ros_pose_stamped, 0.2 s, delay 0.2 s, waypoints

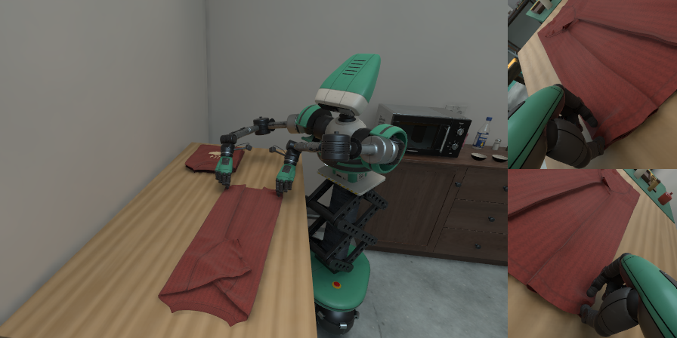R 558 -228 817, 0 0 -100, 60 80 0, 4, tips 16 33 123, 16 60 123, 6 44 72, -10 40 64, -21 39 57. L 376 -56 817, 0 1 -100, -84 -55 -1, 6, tips 16 -32 123, 16 -63 124, 6 -43 72, -10 -40 63, -21 -39 57. Base. Camera 1078 783 1434, -50 -76 -42, -85 53 4
right_pose: {position: {x: 0.5577, y: -0.2279, z: 0.8171}, orientation: {x: -0.315, y: -0.949, z: 0.001, w: 0.000}}
right_gripper: {position: 0.0039}
right_thumb: {thumb_x: 0.0157, thumb_y: 0.0331, thumb_z: 0.1227}
right_index: {index_x: 0.0164, index_y: 0.0604, index_z: 0.1231}
right_middle: {middle_x: 0.0064, middle_y: 0.0436, middle_z: 0.0715}
right_ring: {ring_x: -0.0099, ring_y: 0.0398, ring_z: 0.0639}
right_little: {little_x: -0.0212, little_y: 0.0392, little_z: 0.0575}
left_pose: {position: {x: 0.3760, y: -0.0556, z: 0.8171}, orientation: {x: -0.880, y: 0.474, z: 0.000, w: 0.004}}
left_gripper: {position: 0.0059}
left_thumb: {thumb_x: 0.0157, thumb_y: -0.0320, thumb_z: 0.1229}
left_index: {index_x: 0.0160, index_y: -0.0626, index_z: 0.1238}
left_middle: {middle_x: 0.0063, middle_y: -0.0431, middle_z: 0.0716}
left_ring: {ring_x: -0.0096, ring_y: -0.0404, ring_z: 0.0634}
left_little: {little_x: -0.0210, little_y: -0.0389, little_z: 0.0574}
base: {forward: 0.0000, left: 0.0000, turn_left: 0.000}

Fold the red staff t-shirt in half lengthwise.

right_pose: {position: {x: 0.5586, y: -0.2247, z: 0.8145}, orientation: {x: -0.315, y: -0.949, z: 0.001, w: 0.000}}
right_gripper: {position: 0.0000}
right_thumb: {thumb_x: 0.0158, thumb_y: 0.0423, thumb_z: 0.1207}
right_index: {index_x: 0.0167, index_y: 0.0521, index_z: 0.1212}
right_middle: {middle_x: 0.0065, middle_y: 0.0437, middle_z: 0.0669}
right_ring: {ring_x: -0.0098, ring_y: 0.0397, ring_z: 0.0594}
right_little: {little_x: -0.0202, little_y: 0.0402, little_z: 0.0545}
left_pose: {position: {x: 0.3798, y: -0.0532, z: 0.8151}, orientation: {x: -0.878, y: 0.479, z: 0.003, w: 0.007}}
left_gripper: {position: 0.0000}
left_thumb: {thumb_x: 0.0160, thumb_y: -0.0420, thumb_z: 0.1210}
left_index: {index_x: 0.0168, index_y: -0.0523, index_z: 0.1219}
left_middle: {middle_x: 0.0064, middle_y: -0.0431, middle_z: 0.0670}
left_ring: {ring_x: -0.0096, ring_y: -0.0404, ring_z: 0.0593}
left_little: {little_x: -0.0200, little_y: -0.0399, little_z: 0.0544}
base: {forward: -0.0001, left: -0.0004, turn_left: 0.001}
